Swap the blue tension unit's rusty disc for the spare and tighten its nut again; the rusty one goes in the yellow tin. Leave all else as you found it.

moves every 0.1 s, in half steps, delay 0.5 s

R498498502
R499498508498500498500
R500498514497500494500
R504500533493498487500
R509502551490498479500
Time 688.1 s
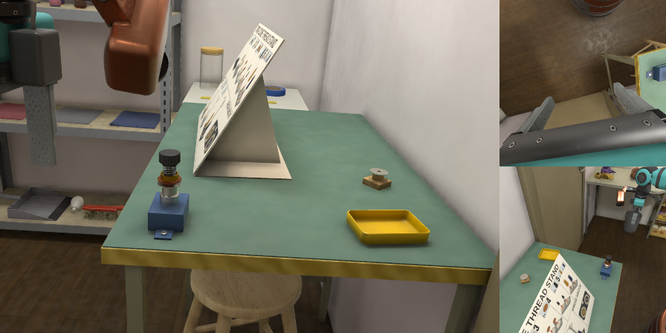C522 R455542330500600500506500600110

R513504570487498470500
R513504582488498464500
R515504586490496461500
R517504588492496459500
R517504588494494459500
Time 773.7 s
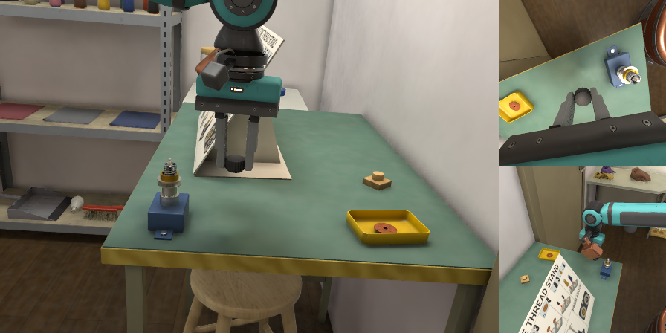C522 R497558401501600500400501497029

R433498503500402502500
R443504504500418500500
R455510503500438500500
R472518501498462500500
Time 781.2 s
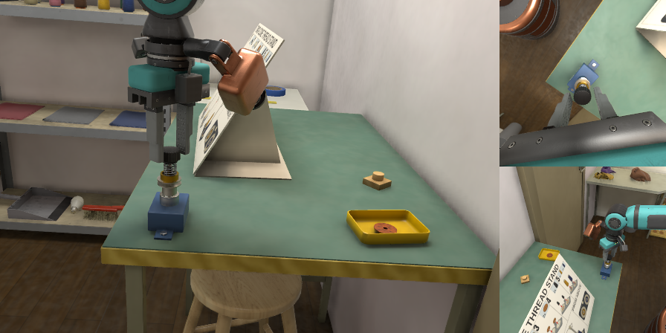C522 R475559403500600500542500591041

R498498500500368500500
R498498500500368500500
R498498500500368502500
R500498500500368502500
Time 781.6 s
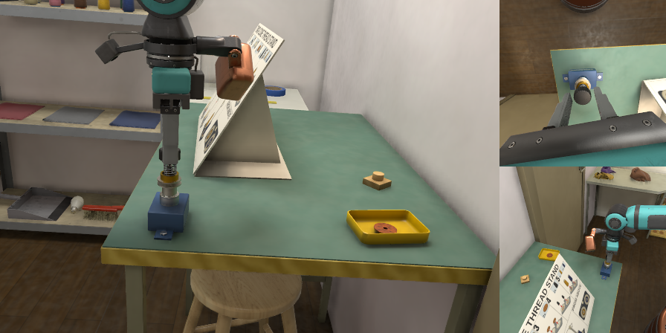C522 R475559403500600500462500592041

R500498502500368500500
R498496502500368500500
R498498500500368500500
R498498500500368502500
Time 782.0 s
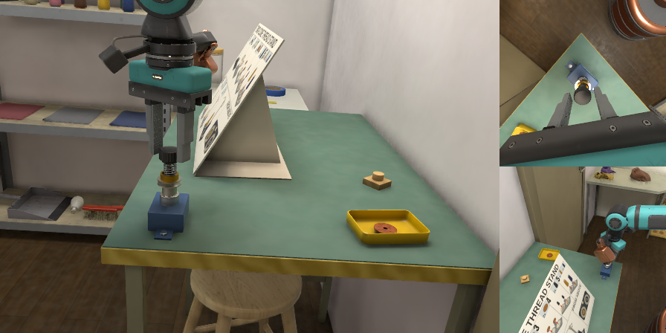C522 R475559403500600500406500534041

R498498500500368502500
R498498500500376500500
R498496500500412500500
R498498500500462500460
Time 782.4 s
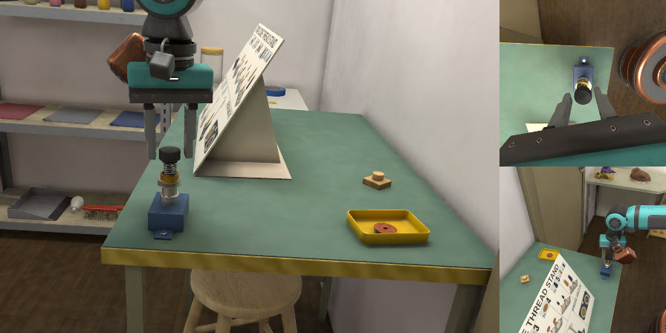C522 R475559403500600500412500453041

R498498500498532500500
R498498500498588500500
R498498502500622500500
R498498502500632500500
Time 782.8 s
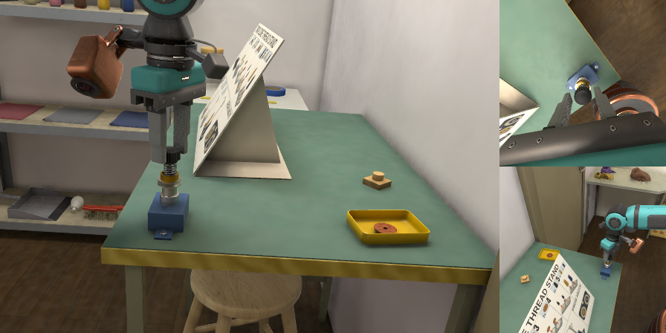C522 R475559403500600500467500405041

R498498502500634500500
R498498502500634500500
R498498502500634500500
R498498502500632500500
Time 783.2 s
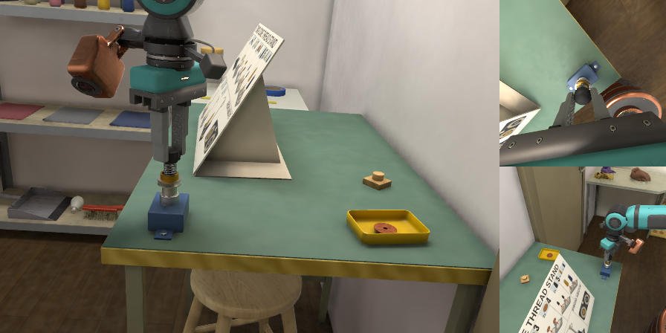C522 R475559403500600500442500418030

R498498502500632500500
R498498502500632502500
R498498502502634502500
R498498502502634500500
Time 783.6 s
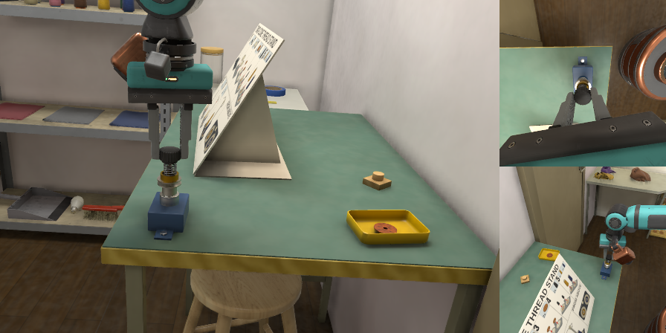C522 R475559403500600500400500499030

R498498502502632500500
R498498502502632500500
R500498502502632500500
R500498502502634500500
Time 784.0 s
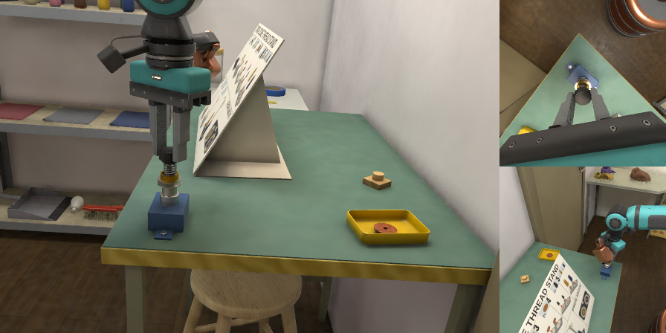C522 R475560403500600499432501573030

R500498502502634498500
R500498502502634498500
R500498502502632498500
R500498500502632498500
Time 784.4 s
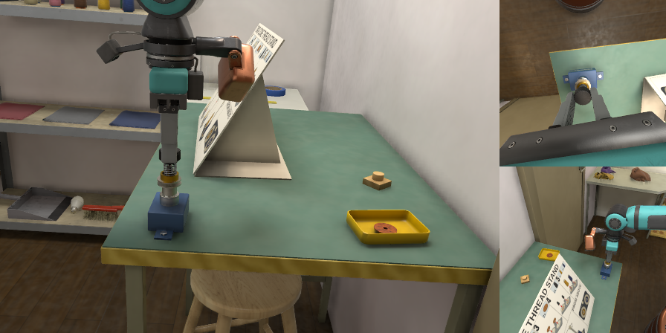C522 R475560403500600499508501600030

R500498500500632498500
R498498500500634498500
R498498502500634498500
R498498502498634498500
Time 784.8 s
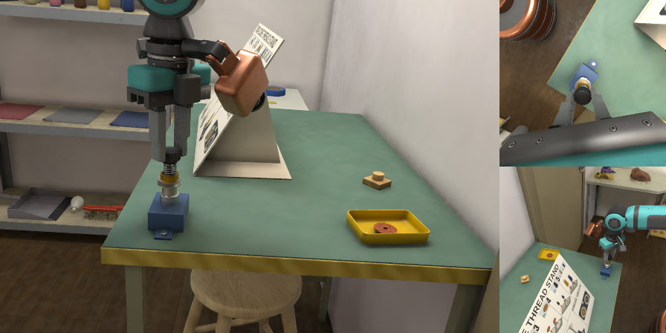C522 R475560403499600499580501560030

R498498502498632498500
R498498500498632498500
R498498500498632498500
R498498500498626498500
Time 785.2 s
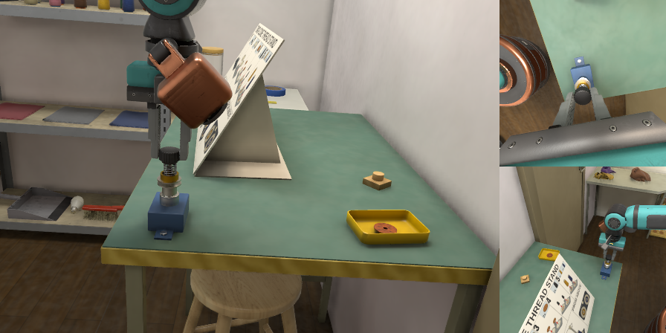C522 R475560403499600500598501481030

R498498500498586500500
R498498500498542500500
hold
hold
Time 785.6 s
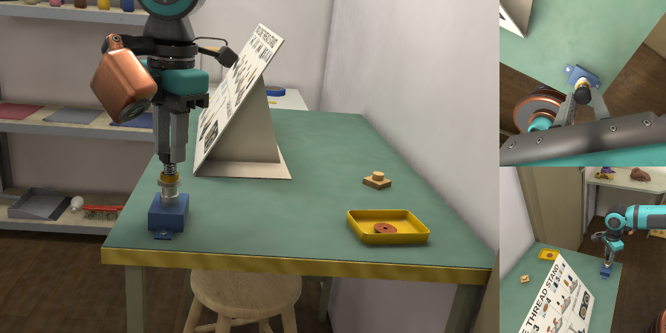C522 R475560403499600501552501415030

hold
R498498502496498500512
R498498502498488500500
R498498502498450500500
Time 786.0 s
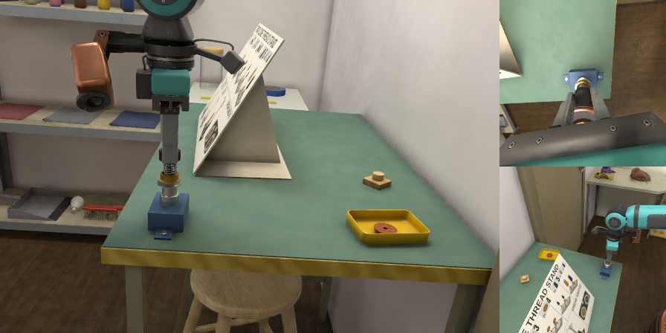C522 R475560403500600501516501401030

R498498500498408500500
R498498500498378498500
R498496500500370498500
R498496500500368500500
R498498500500368500500
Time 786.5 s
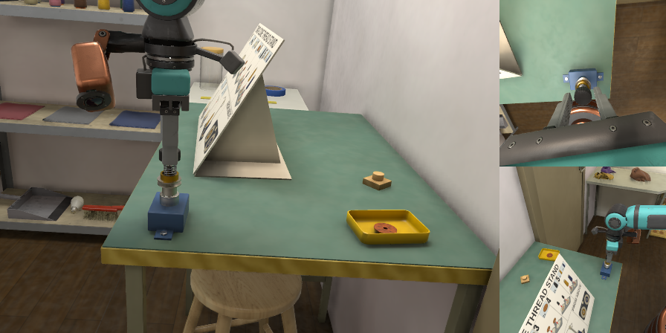C522 R475560403500600501521501402042

R500498500500368500500
R498498500500368498500
R498498500500368498500
R498498500500368498500
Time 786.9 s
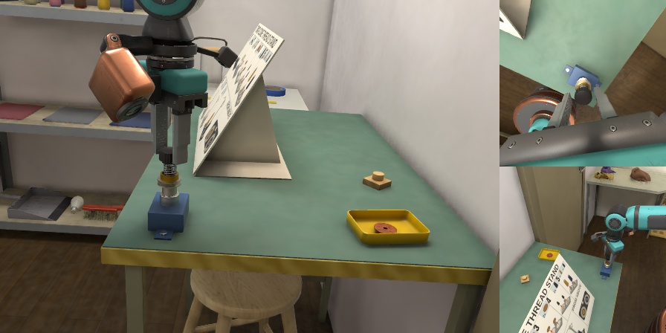C522 R475560403500600500574500433042

R498498500500368500500
R498498500500368500500
R498498500500368500500
R498496500500368500500
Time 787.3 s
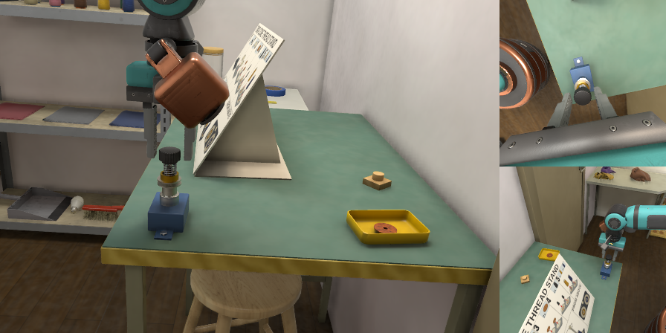C522 R475560403500600500598500520042

R498496500500368500500
R498498500500368500500
R498498500502368500500
R498498500502368500500
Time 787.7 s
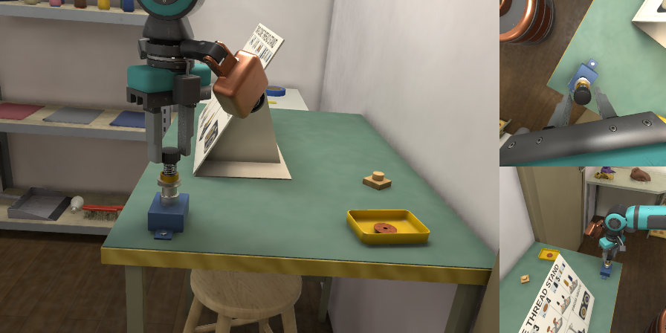C522 R475560403500600500551500586042

R498498500502368500500
R498498500500368500500
R498498500500368500500
R498498500500368500500
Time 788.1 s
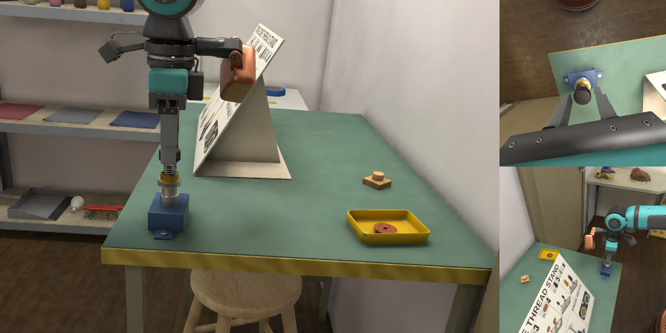C522 R475560403500600499471501596042

R498498500500368500500
R498496500500368500500
R500496502500368500500
R500498502500368502500
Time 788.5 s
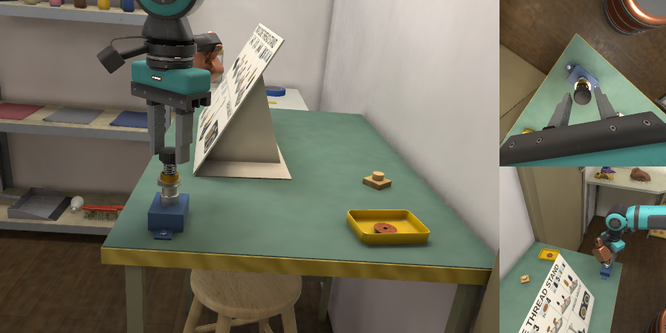C522 R475560403500600500415500552042

R498498500498368502500
R498498500498376500500
R498496500500412500500
R498498500500462500460
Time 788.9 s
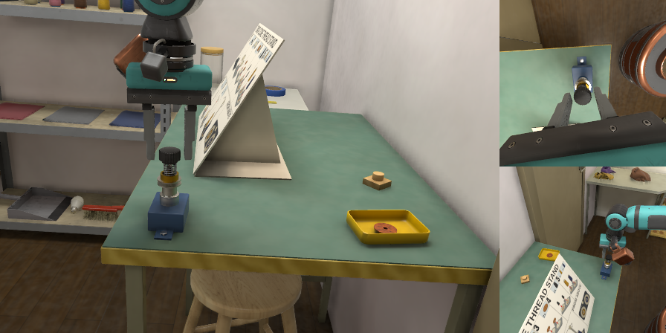C522 R474560403500600500407501463042

R498498500500532500500
R498498500500588500500
R498498500500622500500
R498498500500632500500
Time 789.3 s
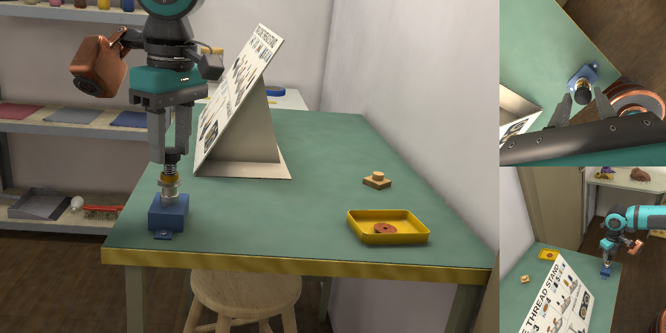C522 R475560403500600500462500407042

R498498500500634500500
R498498500500634500500
R498498500500632500500
R498498500500632500500
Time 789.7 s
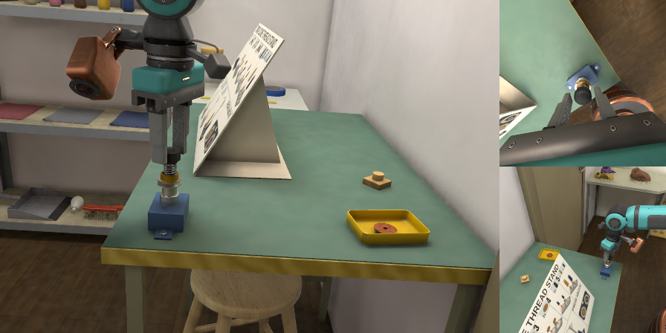C522 R475560403500600500442500418033

R498498500500632500500
R498498500500634500500
R498498500500634500500
R498498500500634500500
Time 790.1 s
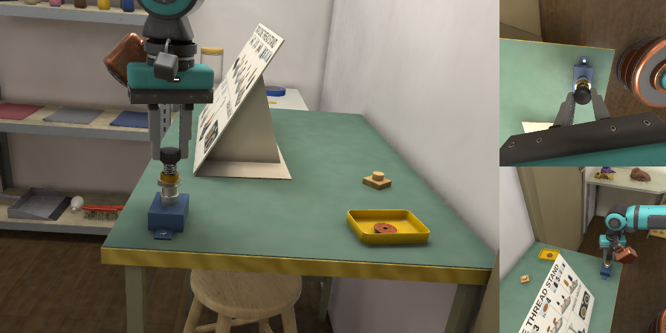C522 R475560403500600500401500488029

R498498502500632500500
R498498502500632500500
R498498502500632500500
R498498500500632500500
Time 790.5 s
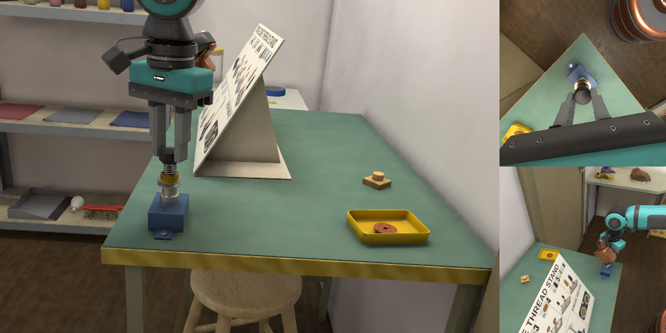C522 R475560403500600500425500566029

R498498500500632500500
R498498500498634500500
R498498502498634500500
R498498502500634500500
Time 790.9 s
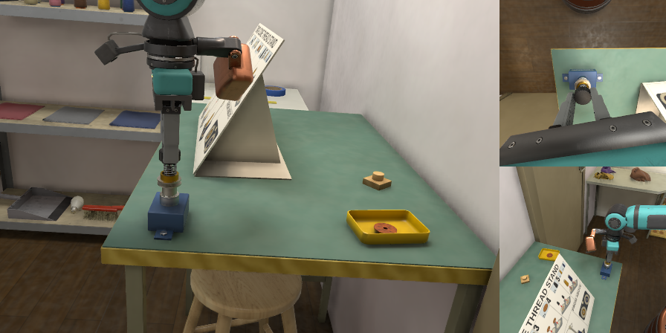C522 R475560403500600500498500600029

R498498502500632500500
R498498502500632500500
R498498502500632500500
R498498502500634500500
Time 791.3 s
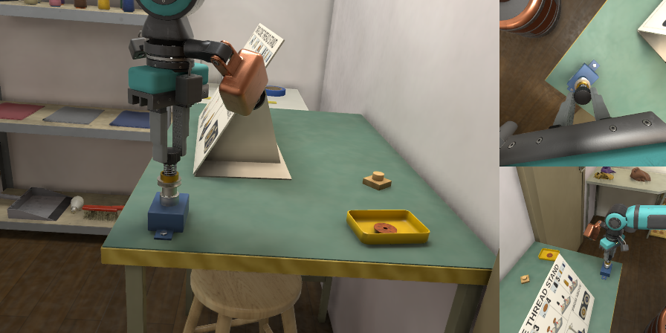C522 R475560403500600500573500568029

R498498502500634500500
R498498502500632500500
R498498502500632500500
R500498502500624500500
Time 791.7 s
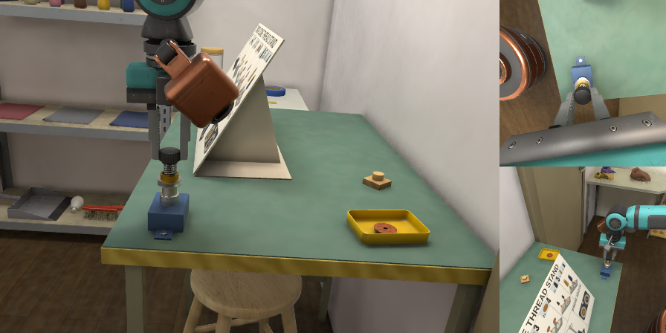C522 R475560403500600500600500492029

R500498502500586500500
R500498502500542500500
hold
R500498502500502500500
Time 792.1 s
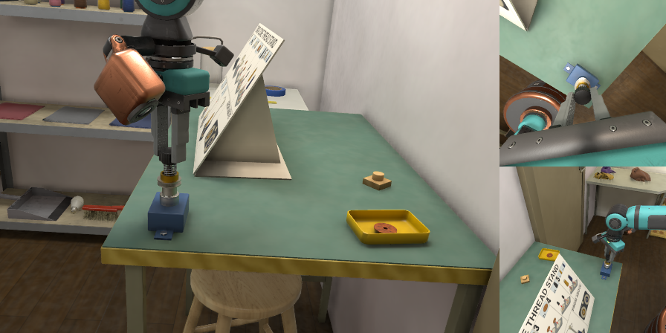C522 R475560403500600500569500427029

hold
hold
R498498502500496500512
R498498502500488500500
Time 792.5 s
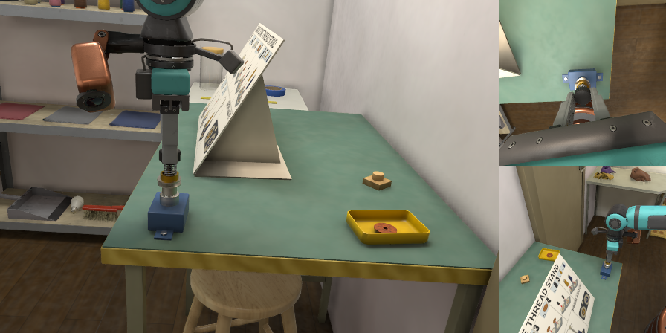C522 R475560403500600500517500401029

R498498500500450500500
R498498500500408500500
R498498500500378500500
R498498500500368500500
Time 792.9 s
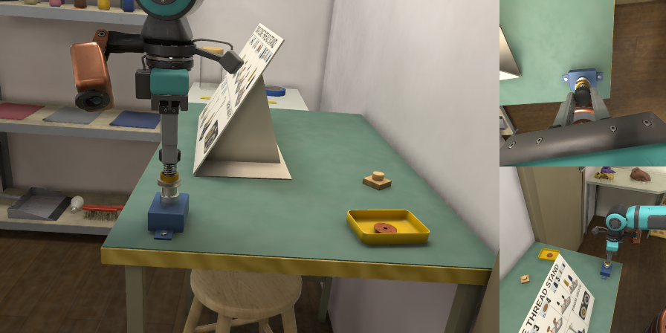C522 R475560403500600500516500401041

R498498500500368500500
R498498500500368500500
R498498500500368498500
R498496500500368498500
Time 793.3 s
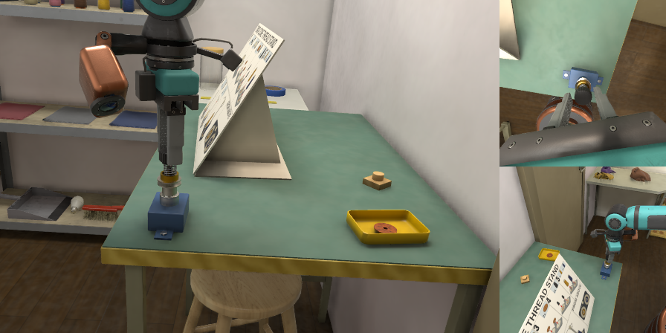C522 R475560403500600500559500419041

R498496500500368498500
R498498500500368500500
R498498500500368500500
R498498500500368500500
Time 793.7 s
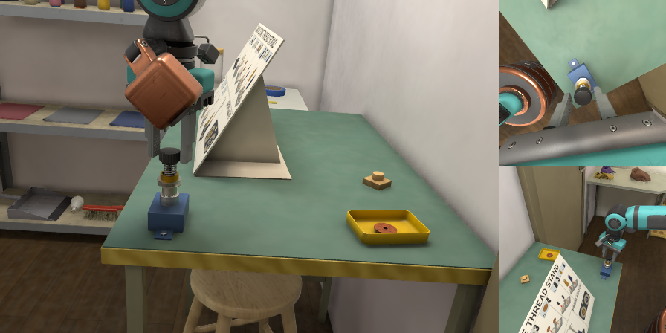C522 R475560403499600500599501489041

R498496500500368498500
R498498500500368498500
R498498500500368500500
R498498500500368500500
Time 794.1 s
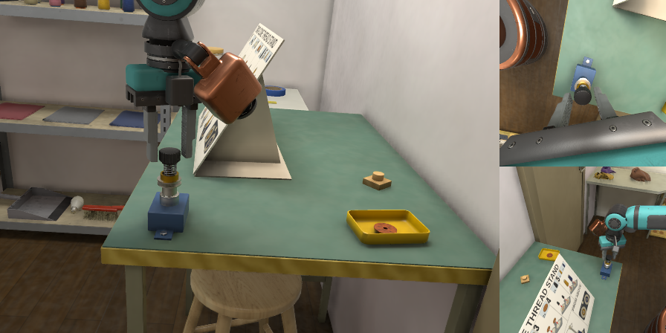C522 R475560403499600500575501566041

R500498500502368500500
R498498500502368500500
R498498500500368500500
R498498502500368500500
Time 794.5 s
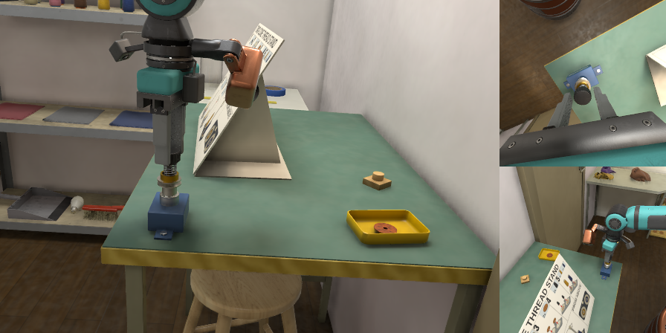C522 R474560403500600499502501600041

R498496502500368500500
R498498500500368502500
R498498500500368500500
R500498500500368500500
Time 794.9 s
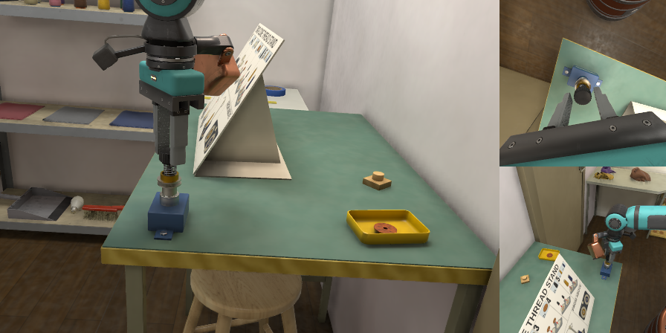C522 R475560403500600500435500576041

R498498500500368500500
R498498500500368500500
R498498500498368500500
R498496500498376500500
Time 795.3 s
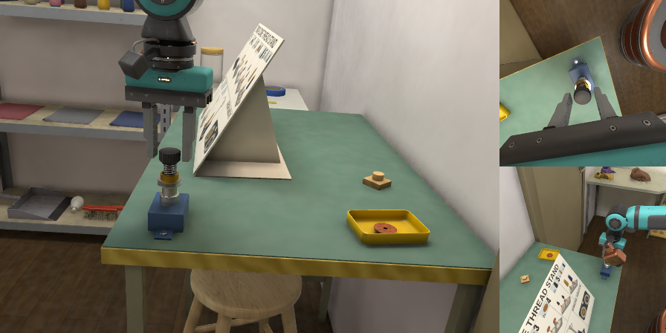C522 R475560403500600500400500493041

R498496500498412500500
R498498500500462502460
R498498500500532500500
R500498502500588500500
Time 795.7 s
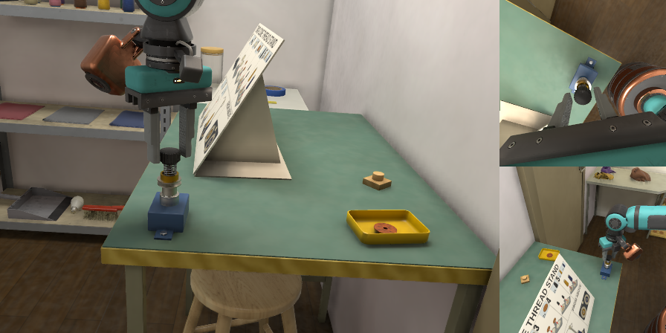C522 R475560403500600501430501428041

R500498502500622500500
R498498500500632500500
R498498500500634500500
R498498500500634500500
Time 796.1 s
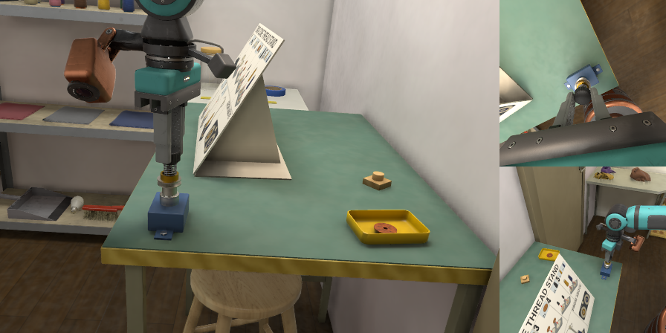C522 R475560403500600500470500404029

R498498500500634500500
R498498500500634500500
R498498500500632500500
R498498500500632500500
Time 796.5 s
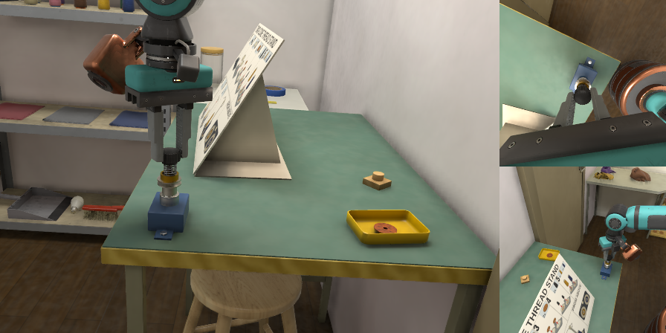C522 R475560403500600500409500458029

R498498502500632500500
R498498502500634500500
R498498502500634500500
R498498500500634500500
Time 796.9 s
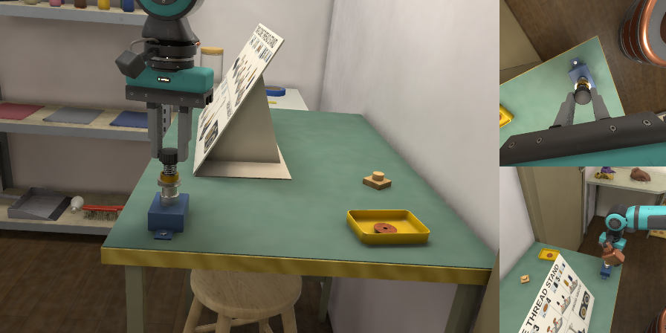C522 R475560403500600500408500539029

R498498500500632500500
R498498500500632500500
R498498502500632500500
R498498502500632500500
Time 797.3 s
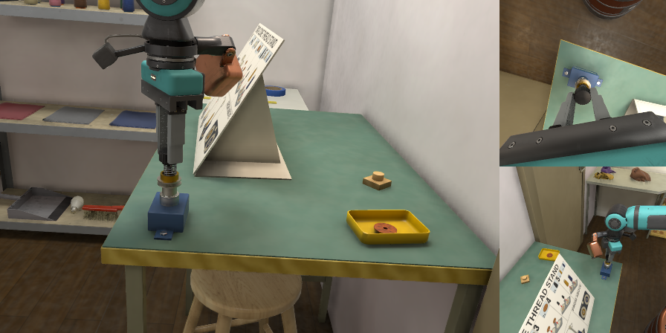C522 R475560403500600500468500595029

R498498502500632500500
R498498502500634500500
R498498502500634500500
R498498502500634500500
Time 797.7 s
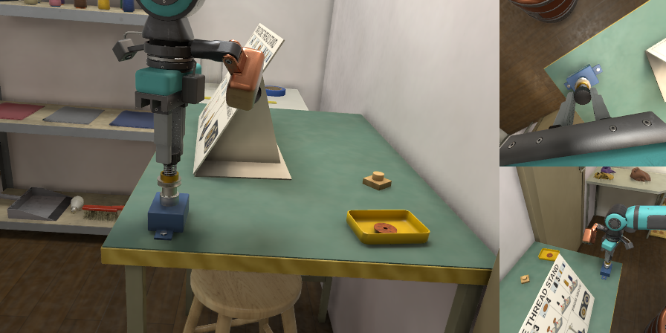C522 R475560403500600500548500588029

R498498502500632500500
R498498502500632500500
R498498502500632500500
R498498502500632500500
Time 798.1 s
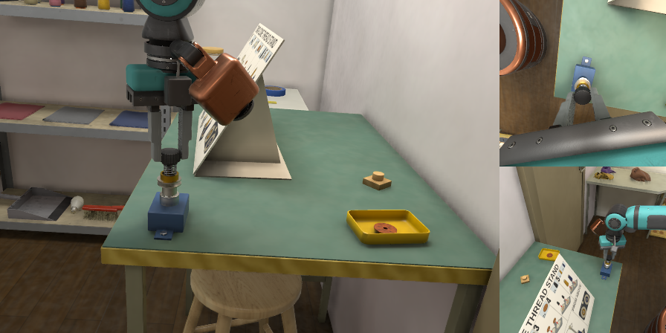C522 R475560403500600500597500523029

R498498502500634500500
R500498502500626500500
R500498502500586500500
R500498502500542500500
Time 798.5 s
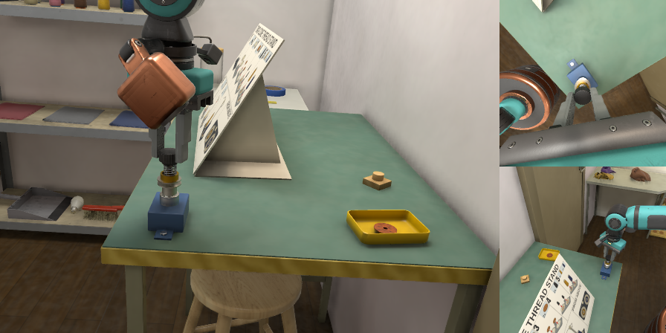C522 R475560403500600500582500443029

hold
hold
hold
R498498500500500500500
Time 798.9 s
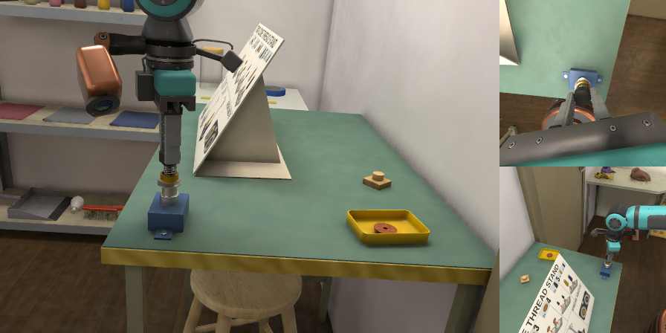C522 R475560403500600500521500402029

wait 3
R498498502500496500512
R500498502500486500500
R500498502500450500500
R498498500500408500500
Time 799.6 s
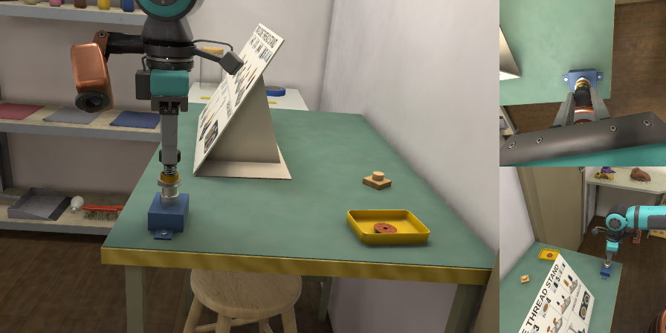C522 R475560403500600500516500401029

R498498500500378500500
R498498500500368500500
R498498500500368500500
R498498500500368498500
R498496500500368498500
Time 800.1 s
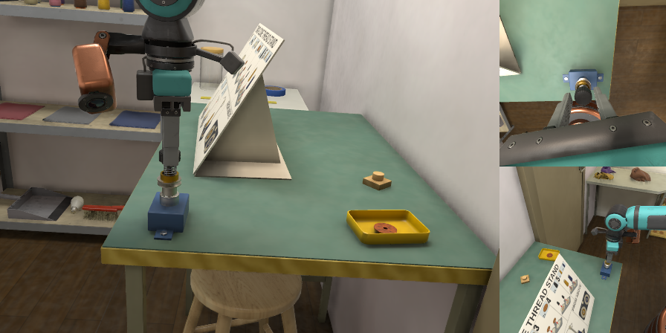C522 R475560403500600500533500406041

R498496500500368498500
R498498500500368498500
R498498500500368498500
R498498500500368500500
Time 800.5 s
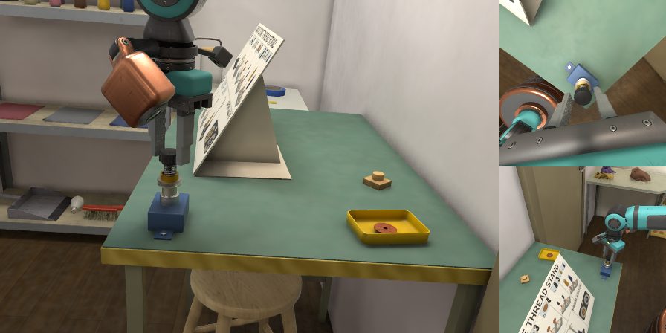C522 R475560403499600500591501459041

R498496500500368500500
R498498502500368500500
R498498500500368498500
R498498500500368498500
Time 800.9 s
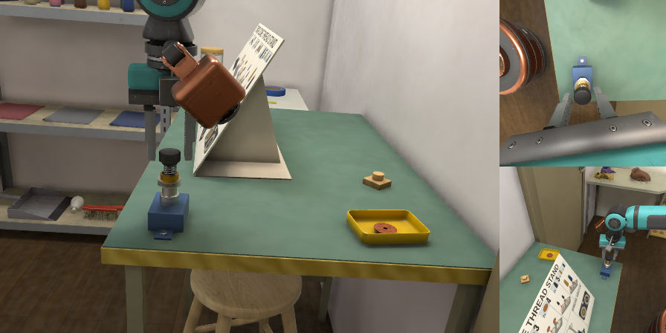C522 R475560403500600500592500540041

R498498500500368500500
R498498500500368500500
R498498500500368500500
R498498500502368500500
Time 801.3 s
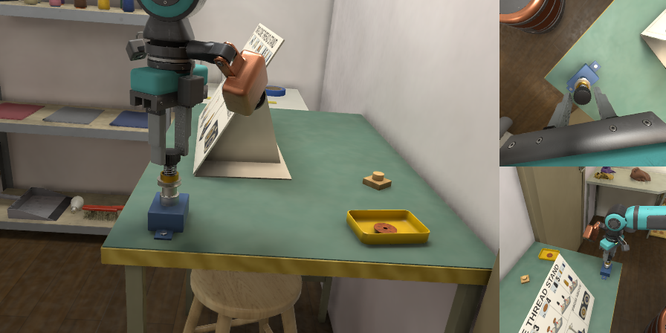C522 R475560403499600500532500595041

R498496500500368502500
R498498500500368502500
R498498500500368500500
R498498500500368500500
